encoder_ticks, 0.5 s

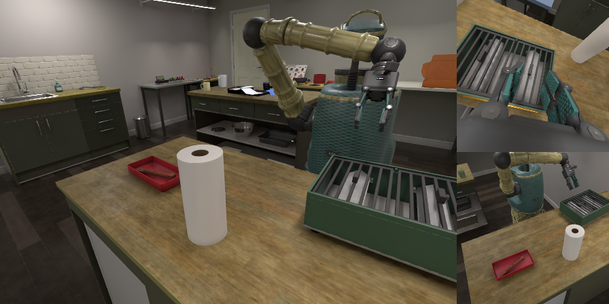R joints 144 13 82 115 96 77 97, 556 179 265, 69 6 -72, 9 -100 0, 45. Torso joints 423. Camera 1271 288 453, -69 -60 -39, -64 76 -4
3681,2201,2976,3356,3135,2924,3147,45,423

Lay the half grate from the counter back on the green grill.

done
